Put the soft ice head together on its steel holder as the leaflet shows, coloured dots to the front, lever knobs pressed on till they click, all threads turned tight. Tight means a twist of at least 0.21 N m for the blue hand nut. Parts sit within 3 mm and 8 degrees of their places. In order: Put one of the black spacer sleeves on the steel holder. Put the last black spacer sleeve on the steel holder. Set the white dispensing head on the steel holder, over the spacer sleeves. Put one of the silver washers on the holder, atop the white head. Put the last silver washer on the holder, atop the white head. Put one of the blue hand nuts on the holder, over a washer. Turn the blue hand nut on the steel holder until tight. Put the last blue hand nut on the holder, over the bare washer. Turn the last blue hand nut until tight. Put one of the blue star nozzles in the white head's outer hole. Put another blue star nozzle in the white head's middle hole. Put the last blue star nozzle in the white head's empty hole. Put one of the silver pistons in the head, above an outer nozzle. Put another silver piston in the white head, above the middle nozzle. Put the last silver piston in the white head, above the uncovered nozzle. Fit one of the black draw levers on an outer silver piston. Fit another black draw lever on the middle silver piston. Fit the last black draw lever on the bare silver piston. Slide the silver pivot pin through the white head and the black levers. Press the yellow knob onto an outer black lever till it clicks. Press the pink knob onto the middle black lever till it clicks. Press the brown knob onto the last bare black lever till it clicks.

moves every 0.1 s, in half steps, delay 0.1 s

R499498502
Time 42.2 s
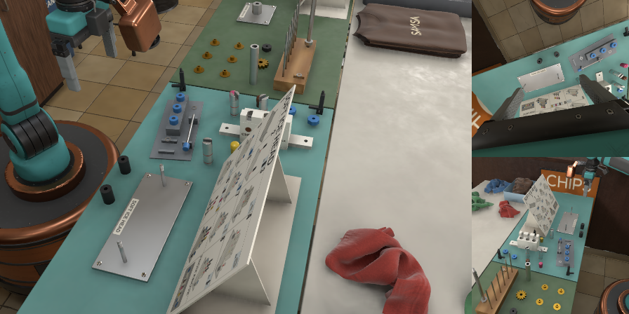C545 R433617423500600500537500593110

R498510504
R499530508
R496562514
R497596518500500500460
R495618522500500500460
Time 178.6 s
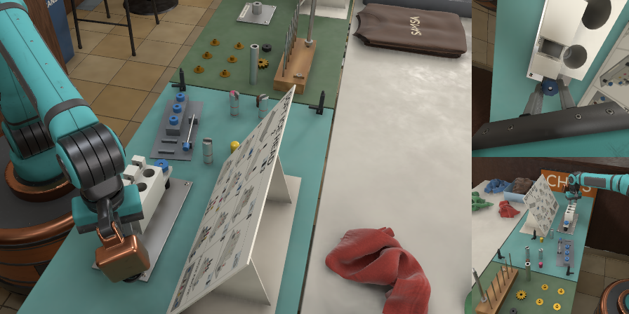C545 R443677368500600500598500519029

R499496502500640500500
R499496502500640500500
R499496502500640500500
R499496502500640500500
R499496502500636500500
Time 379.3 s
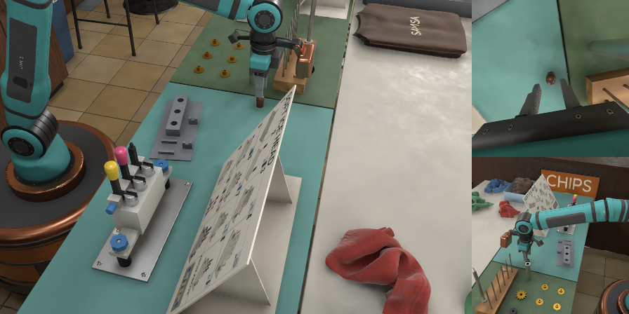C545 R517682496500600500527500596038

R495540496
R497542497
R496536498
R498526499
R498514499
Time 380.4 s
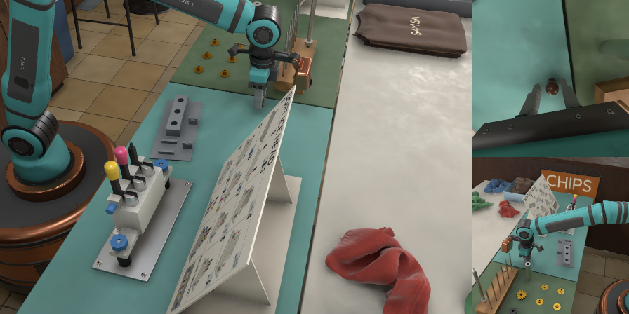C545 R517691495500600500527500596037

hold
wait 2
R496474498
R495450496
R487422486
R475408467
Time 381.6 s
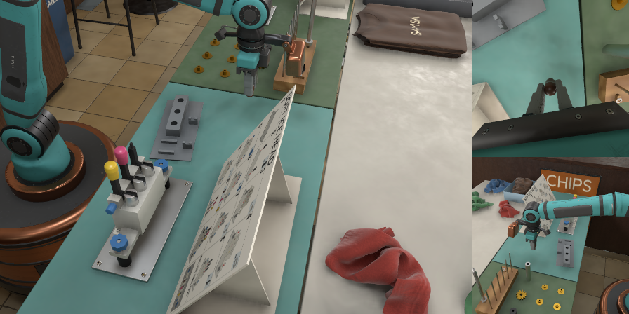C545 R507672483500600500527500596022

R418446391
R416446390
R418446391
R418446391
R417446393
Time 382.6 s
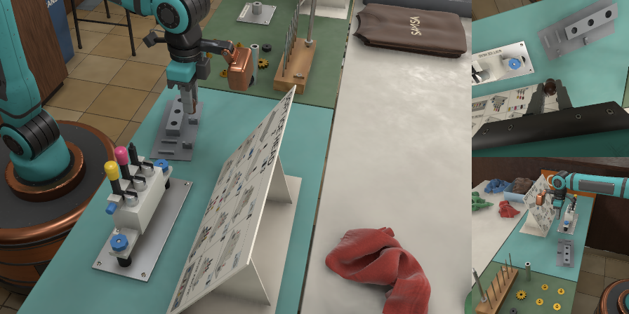C545 R473650437500600500527500596022

R417446393
R420448392497500501500
R423450395
R432470410
R444492426
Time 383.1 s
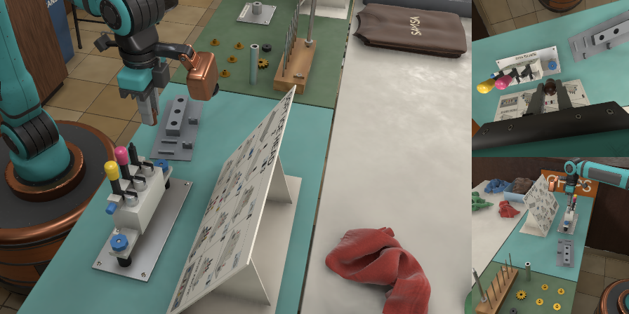C545 R456639415501600499527500596022

R463514454
R481524474
R492520492
R496510498
hold
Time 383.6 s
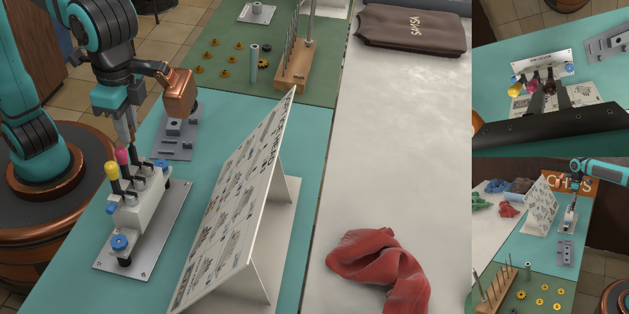C545 R448641405500600499527501596022

hold
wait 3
R500498504
R501498507
hold
hold
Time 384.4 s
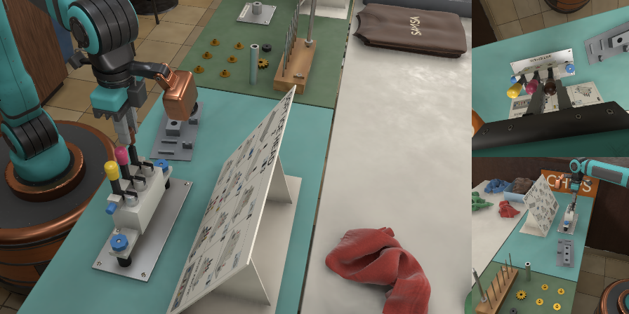C545 R448641405500600499527501596022

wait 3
R497500501
R497504501
R499506502
R498506504
R498506504
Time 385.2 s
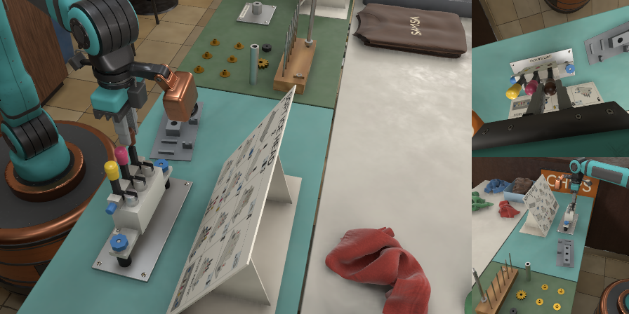C545 R448642405500600499527501596022

R498504504
R499504502
R499504502
hold
hold
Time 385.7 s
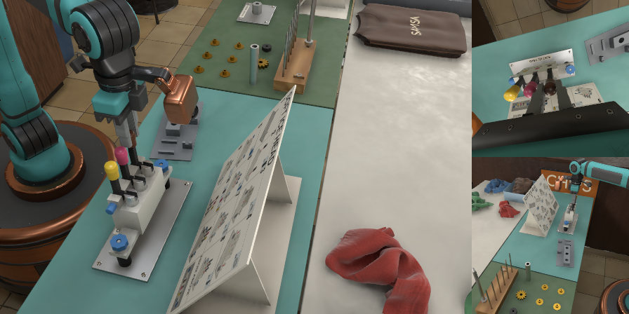C545 R448644405500600499527501596022

hold
R499502502
R499508502
R499512502
R499510502
R499512502
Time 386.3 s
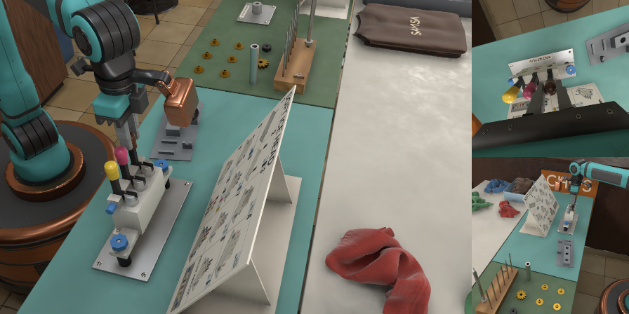C545 R448645405500600499527501596022

R499514502
hold
hold
R499506502
R499500502
R498494504
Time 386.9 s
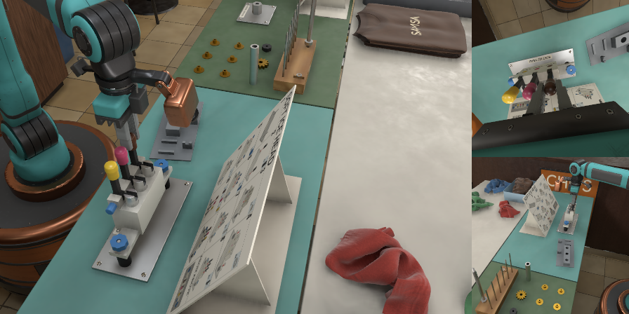C545 R448645405500600498527501596022

R498488504
hold
hold
hold
hold
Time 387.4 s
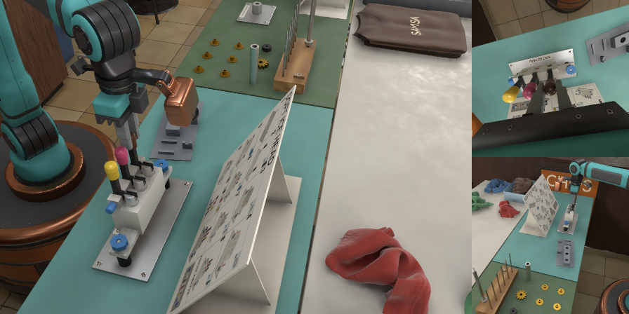C545 R448645405500600499527501596022

R498494504
R498498504500500500510
R499498502500500500508
R499500502
hold
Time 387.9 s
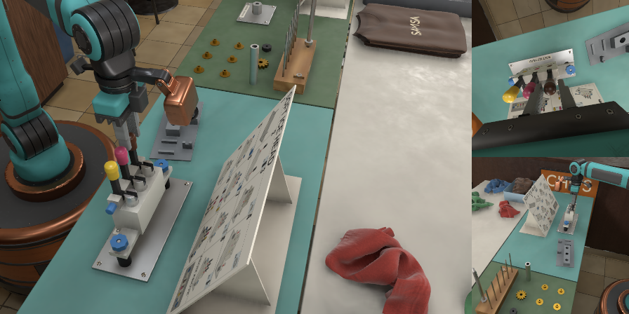C545 R448645405500600499527501596030

hold
hold
R499484502
R497464503
R490436504
R480412507
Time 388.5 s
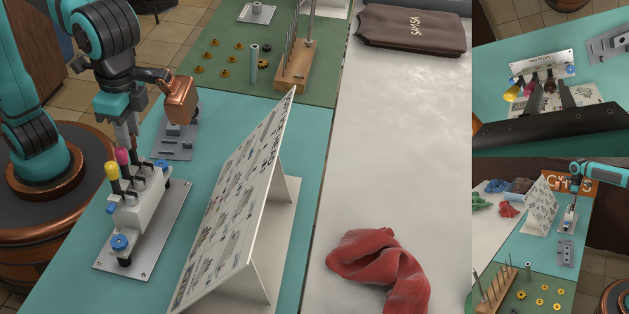C545 R448643405500600499527501596030

R464400513
R452402516500500500540
R447414517
R453430515
R465450511
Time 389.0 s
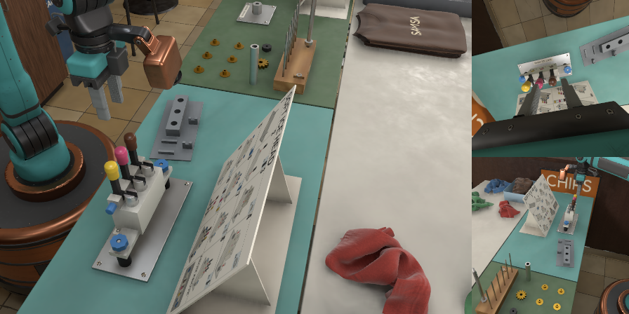C545 R441624407500600499527501596053

R476466510
R486480507
hold
hold
R497496501
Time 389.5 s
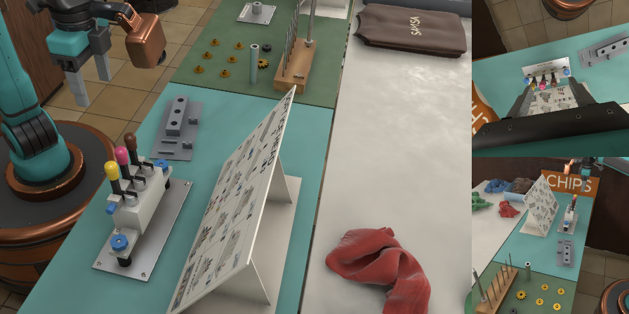C545 R436618408500600499527501596070

hold
hold
hold
hold
hold
hold
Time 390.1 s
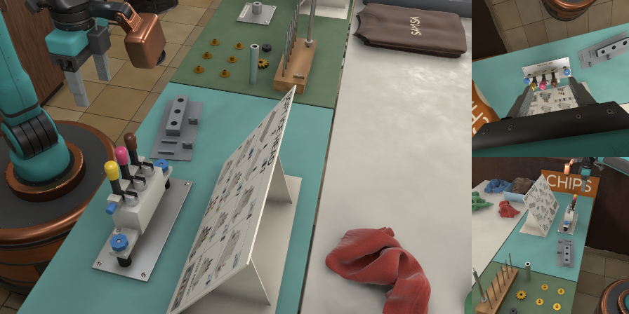C545 R436617408500600499527501596070

hold
hold
hold
hold
hold
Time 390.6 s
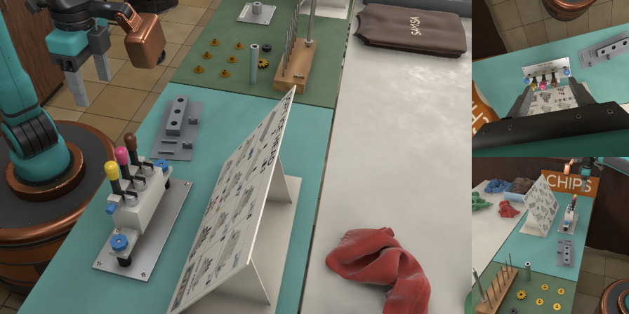C545 R436617408500600499527501596070

done
